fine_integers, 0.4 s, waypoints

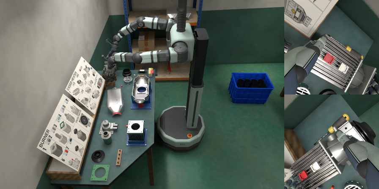R 676 -135 1003, 16 91 -37, 33 -40 -85, 28, tips 47 87 63, 23 123 78, 4 132 82, -15 125 78. L 674 -51 995, 14 -94 -32, -38 -35 86, 27, tips 47 -87 63, 22 -123 78, 2 -132 82, -16 -124 79. Base. Camera 228 1483 2060, 8 -73 -68, -100 -4 -7
67634,-13470,100292,-19574,-2278,-3826,2766,4667,8714,6286,2283,12290,7819,372,13190,8170,-1469,12454,7827,67379,-5071,99522,18942,-2746,4021,2741,4651,-8728,6264,2173,-12273,7776,243,-13185,8154,-1627,-12419,7867,0,0,0

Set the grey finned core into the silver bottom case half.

67334,-9047,102297,-18830,-2805,-3560,1270,4734,8700,6205,2386,10482,9471,367,10885,10213,-1372,10549,9624,66860,-6846,101346,17230,-2909,3852,1241,4668,-8775,6279,2368,-11094,9096,485,-10560,10282,-1372,-10323,9737,17,-21,0
